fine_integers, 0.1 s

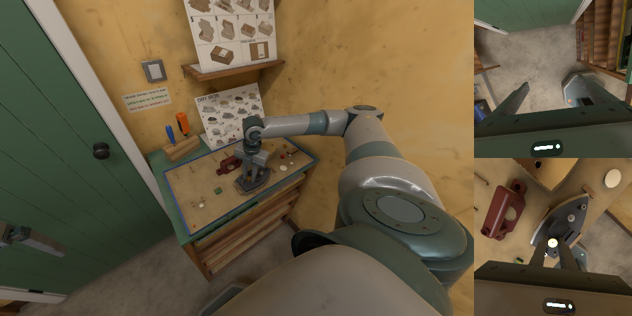R 460 -344 60, -1 0 -100, -89 -46 1, 28. L 496 345 142, 0 0 -100, 0 -100 0, 128. Base. Head -34 44. Camera 122 -46 621, 59 -40 -70, -56 -83 0
46000,-34427,6003,26826,-16265,-69,2813,49614,34451,14243,31411,7,-37,12800,0,0,0,-5971,7737

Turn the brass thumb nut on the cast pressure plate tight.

46165,-34318,6016,30058,-9247,4,2513,49616,34458,14238,31410,7,-22,12800,-8,2,0,-5963,7739
